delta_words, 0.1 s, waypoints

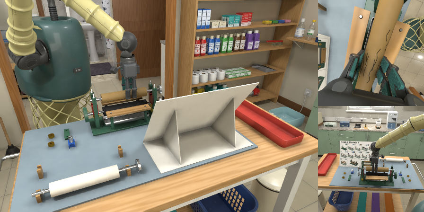R -136 422 944, -1 100 -1, -39 0 92, 43. Base. Camera 1439, 0 46 89, 100 0 0

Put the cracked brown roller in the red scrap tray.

R up 39 tipaway 0 close 12 B500500500
